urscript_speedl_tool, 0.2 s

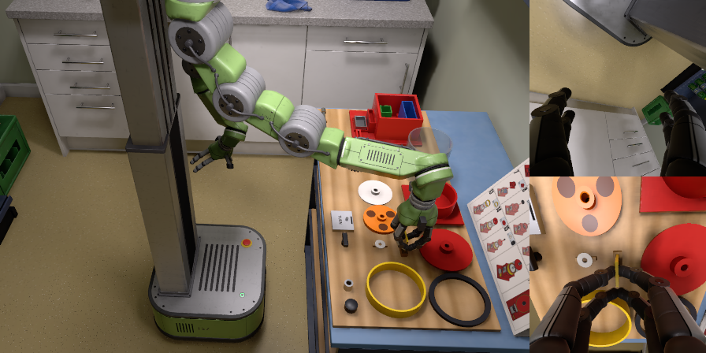R 385 1020 809, 0 100 0, 100 0 -2, 0, tips 18 -8 146, 18 7 147, -18 5 146, -18 -6 145. L -197 1348 1453, -43 87 26, -82 -25 -51, 126, tips 18 74 147, 18 -74 147, -18 -74 147, -18 74 147. Base. Camera 1939, 1 70 71, 100 -1 0

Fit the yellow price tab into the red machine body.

speedl(in_tool([0.078, -0.013, -0.109, 0.00, 0.00, 0.00]), a=5) # right
rq_move(255) # right
set_thumb([0.000, 0.000, 0.000]) # right
set_index([0.000, 0.000, 0.000]) # right
set_middle([0.000, 0.000, 0.000]) # right
set_ring([0.000, 0.000, 0.000]) # right
speedl(in_tool([0.000, 0.000, 0.000, 0.00, 0.00, 0.00]), a=5) # left
rq_move(0) # left
set_thumb([0.000, 0.000, 0.000]) # left
set_index([0.000, 0.000, 0.000]) # left
set_middle([0.000, 0.000, 0.000]) # left
set_ring([0.000, 0.000, 0.000]) # left
set_base([0.000, 0.000, 0.00])
